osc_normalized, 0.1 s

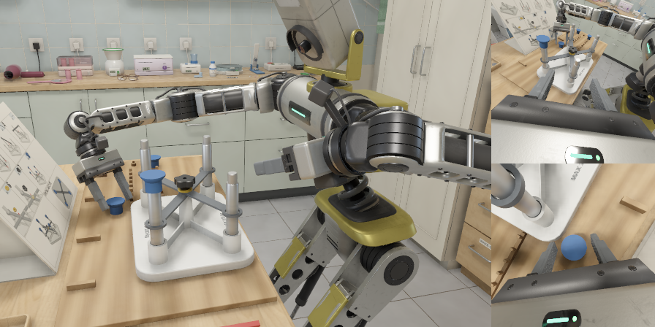R 529 -142 47, -35 43 -84, 78 63 0, 64. L 267 279 275, 34 -85 -40, -93 -37 0, 68. Base. Camera 507 854 507, -28 -89 -35, -96 30 2

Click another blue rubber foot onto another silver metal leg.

[0.000, 0.001, -0.012, 0.000, 0.000, 0.000, -0.17, 0.000, 0.000, 0.000, 0.000, 0.000, 0.000, -0.23, 0.000, 0.000, 0.000]
